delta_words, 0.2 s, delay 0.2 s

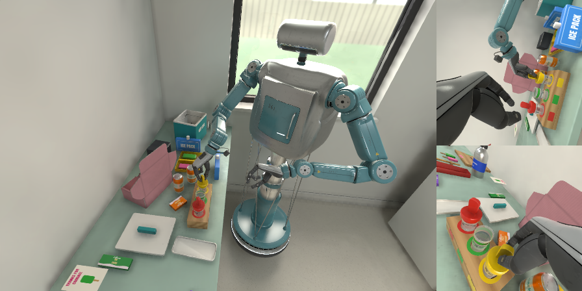R -51 705 725, 8 98 -20, -91 -1 -41, 1, tips 16 34 124, 19 55 125, 7 44 63. L 170 628 625, -63 71 -30, 75 48 -45, 6, tips 15 -32 124, 16 -62 125, 6 -44 74. Base. Camera 837, 2 57 82, 100 -4 0

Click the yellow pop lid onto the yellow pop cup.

R right 1 up 4 away 1 tipaway 1 open 5t499497500i499503500m500500500 L left 1 near 1 tipaway 0 open 1t500500500i500500500m500501500 B500500500
